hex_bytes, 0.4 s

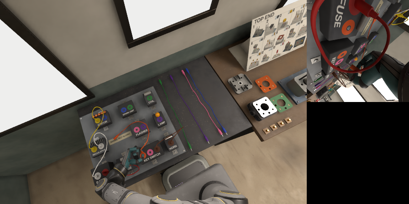R -96 794 56, 93 25 29, -35 29 89, 2, tips 15 28 91, 15 48 91, 6 38 54. Base. Camera 901, -6 93 36, 100 6 0

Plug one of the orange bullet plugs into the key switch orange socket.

8937FB7E639780193AFF8800800800800800800800800800800800800
